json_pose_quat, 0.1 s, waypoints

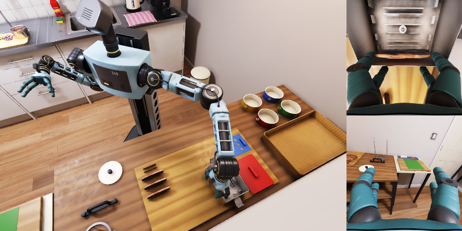R 306 -352 1091, 86 50 -14, 52 -83 19, 112, tips 19 -66 131, 19 66 131, -19 66 131, -19 -66 131. L 370 638 899, 0 0 -100, 72 69 0, 110, tips 19 62 131, 19 -65 130, -19 -45 135, -19 44 135. Base. Camera 646 543 1706, -57 -22 -79, -36 93 -1
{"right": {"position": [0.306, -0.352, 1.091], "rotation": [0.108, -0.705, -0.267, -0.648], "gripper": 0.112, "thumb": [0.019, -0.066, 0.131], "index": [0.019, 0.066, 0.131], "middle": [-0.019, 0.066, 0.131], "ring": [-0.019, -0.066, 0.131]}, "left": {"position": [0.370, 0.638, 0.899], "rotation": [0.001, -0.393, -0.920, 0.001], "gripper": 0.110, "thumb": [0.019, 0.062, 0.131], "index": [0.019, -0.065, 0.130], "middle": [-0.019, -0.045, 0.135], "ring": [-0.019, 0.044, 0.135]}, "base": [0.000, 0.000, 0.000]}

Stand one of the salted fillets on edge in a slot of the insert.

{"right": {"rotation": [0.108, -0.705, -0.266, -0.649]}, "left": {"position": [0.370, 0.638, 0.873], "rotation": [0.002, -0.394, -0.919, 0.000], "gripper": 0.097, "thumb": [0.019, 0.050, 0.133], "index": [0.019, -0.046, 0.135], "middle": [-0.019, -0.044, 0.135]}}
